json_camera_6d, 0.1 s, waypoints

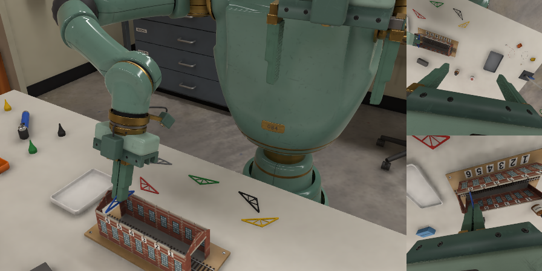R -150 104 707, -17 95 28, 84 28 -47, 1. L 140 -63 458, 0 85 52, 89 24 -39, 110. Camera 550, 0 -85 -52
{"right": {"position": [-0.150, 0.104, 0.707], "rotation": [0.521, -0.156, 0.839, 0.837, 0.284, -0.467], "gripper": 0.001}, "left": {"position": [0.140, -0.063, 0.458], "rotation": [0.457, -0.465, 0.758, 0.890, 0.238, -0.390], "gripper": 0.110}}

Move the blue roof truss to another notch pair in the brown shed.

{"right": {"position": [-0.151, 0.106, 0.709], "rotation": [0.521, -0.139, 0.842, 0.836, 0.281, -0.471], "gripper": 0.000}, "left": {"position": [0.140, -0.063, 0.458], "rotation": [0.457, -0.464, 0.759, 0.890, 0.238, -0.390], "gripper": 0.110}}
